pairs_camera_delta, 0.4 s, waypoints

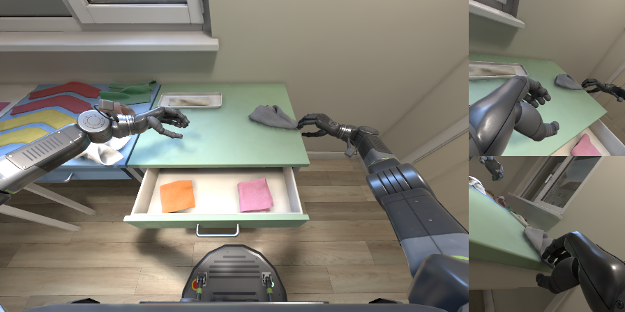R 303 -115 732, -61 10 79, -59 -71 -37, 30, tips 15 25 125, 21 70 126, 4 70 126, -12 68 122, -28 70 109. L -173 -91 545, 86 40 32, -21 84 -49, 43, tips 15 -18 124, 21 -76 125, 4 -76 125, -13 -76 122, -28 -78 110. Base. Head 0 48. Camera 1291, 0 -58 -82

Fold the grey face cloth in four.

R: position x=-3 y=-6 z=-1 rotation rx=-0.3 ry=+0.1 rz=-0.1 grip=-14 thumb thumb_x=+0 thumb_y=+8 thumb_z=+0 index index_x=+0 index_y=-12 index_z=-1 middle middle_x=+0 middle_y=-2 middle_z=-1 ring ring_x=+0 ring_y=-8 ring_z=+0 little little_x=+0 little_y=-8 little_z=+0 | L: position x=+0 y=+0 z=+1 grip=-1 thumb thumb_x=+0 thumb_y=+0 thumb_z=+0 index index_x=+0 index_y=+0 index_z=+0 middle middle_x=+0 middle_y=+0 middle_z=+0 ring ring_x=+0 ring_y=+0 ring_z=+0 little little_x=+0 little_y=-1 little_z=+0 | base forward=+0 left=+0 turn_left=+0.0 | head pan=-0.1 tilt=+0.0
